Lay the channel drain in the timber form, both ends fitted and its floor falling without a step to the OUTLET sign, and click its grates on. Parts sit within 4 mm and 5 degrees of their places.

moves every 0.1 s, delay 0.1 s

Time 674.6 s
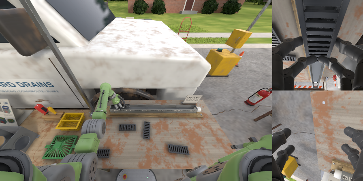C545 R656650282542589516409542505095t519445647i518556647m482556647r482445647e564628249 L464673376542591500499500600051t518536647i518469647m482488643r482512643e442614298 E500545

hold
Lt500491499i500514497m500501500r500499500
Lt500487497i500519495m500507497r500493497
L499501499500500501500t500485497i499523494m500511496r500489496
L500504499500500504500i499522494m500507497r500493497
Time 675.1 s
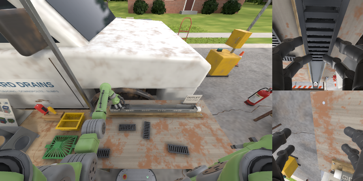C545 R656650282542589516409542505095t519445647i518556647m482556647r482445647e564628249 L464673376542591501499500600051t518536647i518469647m482484644r482516644e442614298 E500545

L501506499500500507500t500488498i499519496m500502500r500498500
L501507499500500508500t500491499i499516497m500495502r500505502
L501512499500500508500t501493499i499513498m500492503r500508503
L502519499499500510500t501494499i499511498m500492502r500508502
L501522498499500509500t500495499i500510498m500491503r500509503
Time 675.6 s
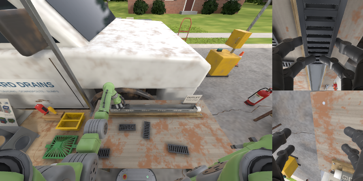C544 R656651283542589516409542505095t519445647i518556647m482556647r482445647e564628251 L464674377530596502499498600051t518535647i518468647m482488642r482511642e446614300 E500545

L500523497t500494499i500513498m500493504r500508504
L499518498498500502500t500491498i500517496m500497503r500503503
L498507498t500485497i500524494m500504501r500497501
L498501498t500481496i500529492m500508499r500492499
Lt500482496i500528492
